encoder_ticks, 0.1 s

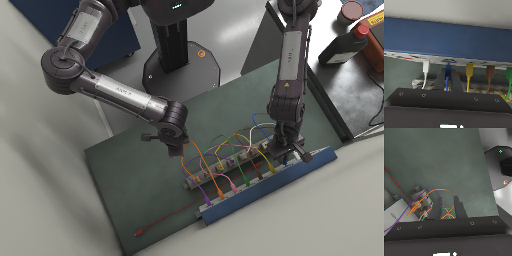R joints 114 41 -120 94 -75 17 70, 522 -235 178, 0 0 -100, -94 34 0, 26. L joints 101 2 -119 45 -60 10 -41, 731 75 184, 41 1 -91, 1 -100 -1, 12. Torso joints 735. Base. Camera 685 -252 1143, -19 9 -98, 44 90 0
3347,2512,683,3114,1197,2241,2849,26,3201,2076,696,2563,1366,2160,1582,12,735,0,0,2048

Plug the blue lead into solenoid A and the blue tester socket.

3346,2510,682,3111,1197,2242,2847,26,3199,2074,695,2556,1372,2159,1579,0,735,0,0,2048
